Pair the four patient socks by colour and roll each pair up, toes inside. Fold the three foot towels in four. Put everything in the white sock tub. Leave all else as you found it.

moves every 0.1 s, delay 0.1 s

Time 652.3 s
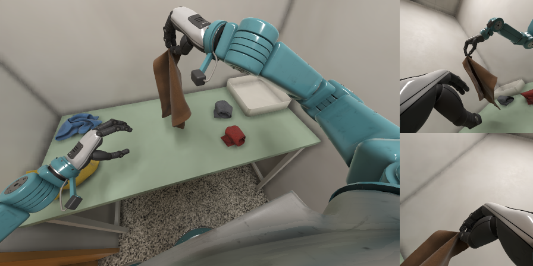C552 R483539354450567556455425550000t516543622i522555624m504554624e582560322 L443591317559559555482577438057t515490624i521419625m504417625e379576212 E478552

L504500516488497488500t500501500i501500500m500501500
L504501516488497488500t500494500i500504500m500503500
L504501516488498488500t500499500i500501500
L504501516488498489500t500495500i500504500m500502500
L505500516488498489500t500499500i500499500
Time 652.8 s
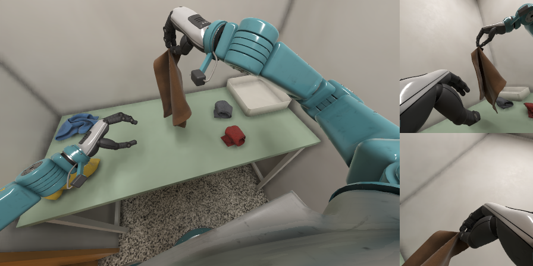C552 R483539354450567556455425550000t516543622i522555624m504554624e582560322 L446592325570556545500563422050t515486624i521422625m504420625e379573222 E478552

L504500516488497488500
L504501516488497488500t500501500
L504501515488498489500
L505501515488498489500
L504501516488497489500
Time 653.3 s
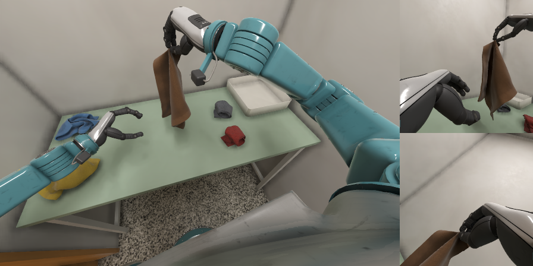C552 R483539354450567556455425550000t516543622i522555624m504554624e582560322 L448592334579549536515542411050t515486625i521421625m504421625e379569232 E478552

L505501516488497488500
L504501516488497488500
L504501515488498489500
L504501515489498489500
L504501514489498489500
